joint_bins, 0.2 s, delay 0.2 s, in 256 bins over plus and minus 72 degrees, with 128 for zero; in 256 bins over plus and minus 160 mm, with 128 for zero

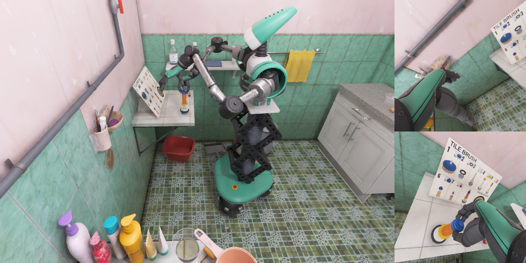R joints 106 48 -110 118 54 -79 101, 494 -156 1006, 3 3 -100, 92 -40 1, 29, tips 15 25 124, 24 69 125, 6 68 125, -10 43 56, -22 41 51. L joints 74 41 -39 103 53 -103 38, 537 203 1195, 0 0 -100, -100 0 0, 96, tips 15 12 123, 21 -106 124, 4 -106 125, -13 -107 122, -28 -104 102. Torso joints 315. Base. Camera 435 1240 1660, -2 -81 -59, -100 2 1

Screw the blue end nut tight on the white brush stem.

129 113 126 107 151 114 161 35 128 130 128 128 127 128 128 127 128 128 128 128 128 128 128 128 128 128 128 128 128 128 255 128 128 128 128 128 128 128 128 128 128 128 128 128 128 128 127 128 128 128
